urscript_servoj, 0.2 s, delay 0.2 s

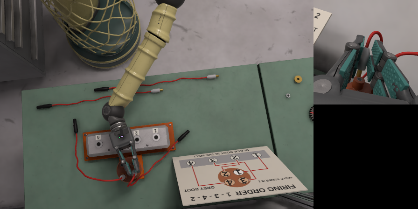R joints 80 -14 -71 106 -140 -60 61, 731 -733 213, 73 -66 18, -67 -74 2, 17. Torso joints 709. Camera 779 -643 1175, -8 16 -98, 89 45 0
servoj([1.3895, -0.2495, -1.2314, 1.8428, -2.4430, -1.0473, 1.0664])
rq_move(217)
set_torso([0.709])

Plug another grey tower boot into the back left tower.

servoj([1.3855, -0.2400, -1.2271, 1.7874, -2.3493, -0.9762, 0.9836])
rq_move(255)
